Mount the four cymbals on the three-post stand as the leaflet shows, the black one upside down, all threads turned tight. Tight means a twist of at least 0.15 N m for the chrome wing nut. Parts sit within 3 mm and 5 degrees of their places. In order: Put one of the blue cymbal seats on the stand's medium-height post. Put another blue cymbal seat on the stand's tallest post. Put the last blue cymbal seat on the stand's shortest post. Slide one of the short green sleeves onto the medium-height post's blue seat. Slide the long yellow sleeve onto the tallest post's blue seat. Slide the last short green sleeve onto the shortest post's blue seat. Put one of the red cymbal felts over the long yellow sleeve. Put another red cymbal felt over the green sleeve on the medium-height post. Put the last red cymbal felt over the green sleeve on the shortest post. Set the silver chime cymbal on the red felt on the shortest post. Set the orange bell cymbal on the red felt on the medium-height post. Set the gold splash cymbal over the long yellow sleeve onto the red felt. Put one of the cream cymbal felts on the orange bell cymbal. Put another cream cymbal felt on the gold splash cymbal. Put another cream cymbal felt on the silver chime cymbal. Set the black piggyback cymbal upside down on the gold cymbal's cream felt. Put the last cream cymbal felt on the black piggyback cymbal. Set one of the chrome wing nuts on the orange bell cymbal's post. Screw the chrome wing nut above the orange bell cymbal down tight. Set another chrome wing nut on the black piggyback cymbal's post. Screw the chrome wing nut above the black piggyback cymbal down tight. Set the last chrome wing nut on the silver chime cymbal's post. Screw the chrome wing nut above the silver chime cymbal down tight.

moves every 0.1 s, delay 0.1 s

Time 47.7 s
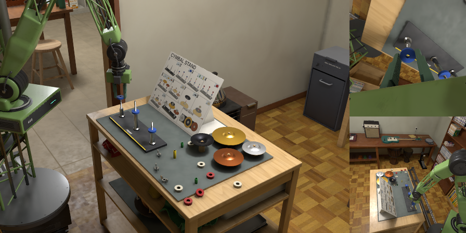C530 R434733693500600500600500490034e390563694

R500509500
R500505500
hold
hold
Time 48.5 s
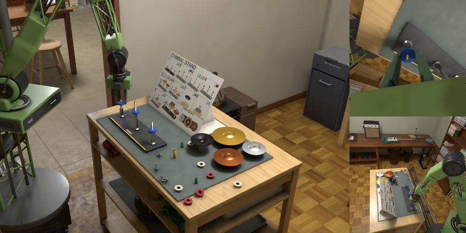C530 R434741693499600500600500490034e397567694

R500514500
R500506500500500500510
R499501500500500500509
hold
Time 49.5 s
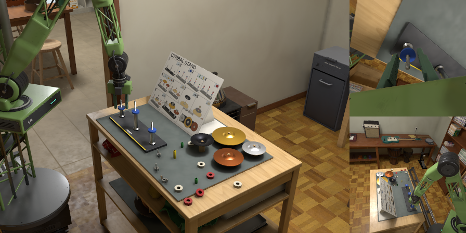C530 R434746693500600500600500490043e403571693

R500477500500500500480
R502461497
R507453490
R517457475500501500500
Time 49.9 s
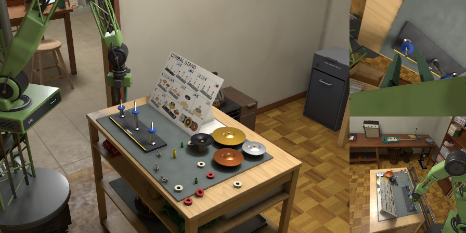C530 R435731691500600500600500490023e388562692

R528467460500502500500
R533474453
R533476452500502500500
R535483450
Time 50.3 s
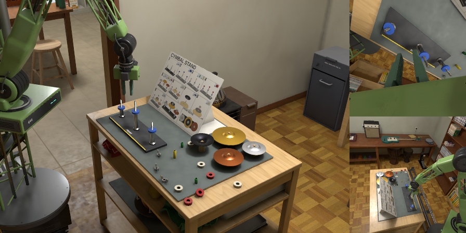C530 R447719675500600500599500488023e383560685

R536492448500502499500
R536503449500502499500
R535510449499502500500
R535516449499502500500
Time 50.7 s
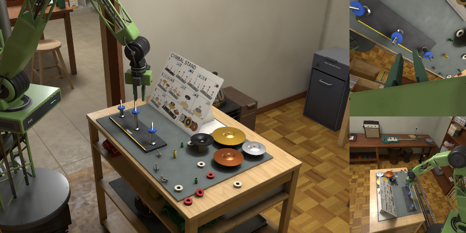C530 R465717649500600501599501485023e392566670

R535517449499502499500
R535517450499502499500
R535519451500502500500
R535521451500502500500
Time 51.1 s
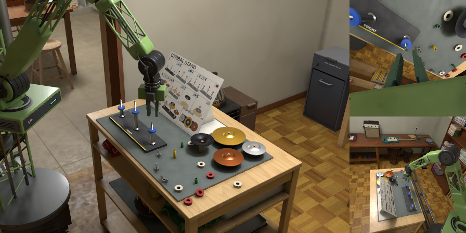C530 R480724627499600501598501482023e405578656

R535523451499502499500
R534523451499502499500
R534523451499502500500
R535524452499502500500
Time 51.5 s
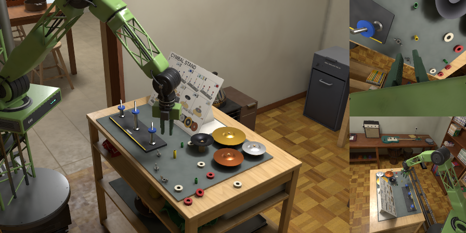C530 R496734605499600500598501479023e417594642

R534524452500502499500
R534524452500502499500
R534524452499502499500
R533524455499502499500
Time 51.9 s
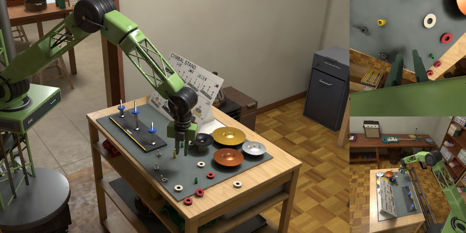C530 R511744584499600500597501476023e428613628

R530521458499502499500
R523516468
R515510481500501499500
R508505492
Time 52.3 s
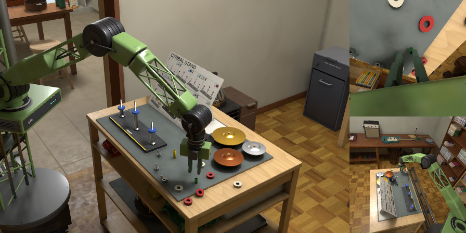C530 R521751570500600501596500474023e434629619

R503503497
R500500500499500500500
R500499500
hold
